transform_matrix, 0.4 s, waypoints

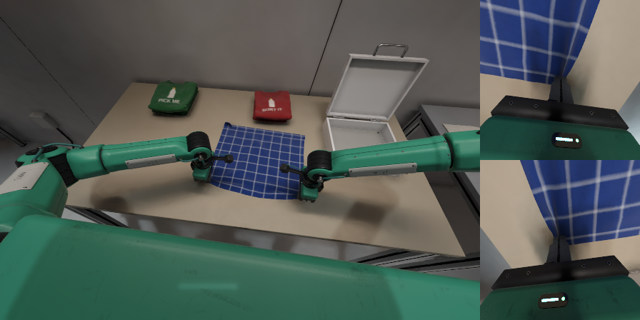R 449 -175 813, 1 1 -100, 100 -5 1, 2. L 470 187 813, 1 0 -100, -100 5 -1, 2. Base. Head 8 55. Camera 125 10 1471, 57 8 -82, 14 -99 0
right matrix: 0.046 0.999 0.009 0.449 0.999 -0.046 0.008 -0.175 0.009 0.009 -1.000 0.813; gripper: 0.002
left matrix: -0.049 -0.999 0.006 0.470 -0.999 0.049 0.002 0.187 -0.003 -0.006 -1.000 0.813; gripper: 0.002
base: 0.000 0.000 0.000
head: 0.139 0.960

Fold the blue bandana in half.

right matrix: 0.048 0.999 0.008 0.451 0.999 -0.048 0.009 -0.175 0.009 0.008 -1.000 0.812; gripper: 0.000
left matrix: -0.048 -0.999 0.005 0.471 -0.999 0.048 0.003 0.187 -0.004 -0.005 -1.000 0.811; gripper: 0.000
